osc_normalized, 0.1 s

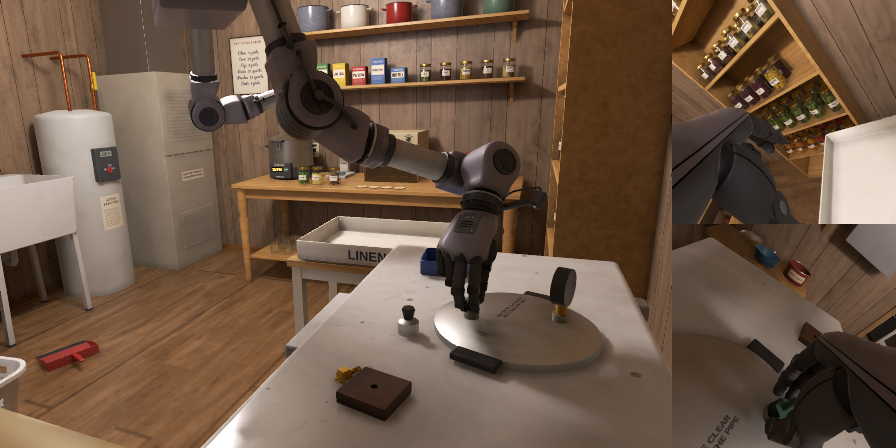R 308 -495 910, 2 0 -100, -85 -52 -1, 23, tips 15 28 124, 22 65 126, 5 66 125, -11 40 66, -27 37 59. L 487 327 1105, 22 1 -98, -95 24 -21, 96, tips 15 12 123, 26 -105 124, 5 -106 125, -16 -106 122, -40 -102 103. Base. Camera -149 -1054 1210, 36 90 -24, 92 -38 -3

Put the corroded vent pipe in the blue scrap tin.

[-0.006, -0.001, 0.002, -0.004, 0.004, -0.203, 0.71, 0.000, 0.013, 0.000, -0.001, -0.012, 0.000, 0.000, -0.010, 0.000, 0.000, 0.000, 0.000, 0.000, 0.000, 0.000, 0.000, 0.000, 0.000, 0.000, 0.000, 0.000, -1.00, 0.000, 0.000, 0.000, 0.000, 0.000, 0.000, 0.000, 0.000, 0.000, 0.000, 0.000, 0.000, 0.000, 0.000, 0.000, 0.000, 0.000, 0.000]
